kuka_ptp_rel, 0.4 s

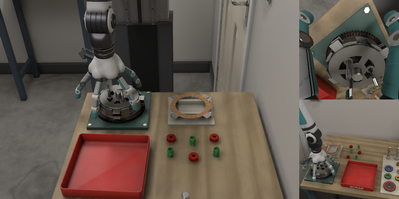R joints 5 39 122 1 18 -96, 478 -37 909, 0 0 -100, -1 100 0, 158, tips 0 -101 140, 96 -31 140, 59 81 140, -60 82 140, -96 -31 140. Torso joints 816. Base. Camera 1372 173 1562, -80 -8 -59, -7 100 -5

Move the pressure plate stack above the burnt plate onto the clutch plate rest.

PTP_REL {A1 0.02, A2 0.77, A3 -0.30, A4 0.01, A5 -0.47, A6 -0.04}
SET_thumb({thumb_x 0.0, thumb_y 7.2, thumb_z 3.8})
SET_index({index_x -7.8, index_y 2.8, index_z 4.5})
SET_middle({middle_x -5.6, middle_y -9.1, middle_z 4.3})
SET_ring({ring_x 6.0, ring_y -7.4, ring_z 4.4})
SET_little({little_x 8.3, little_y 2.1, little_z 4.7})
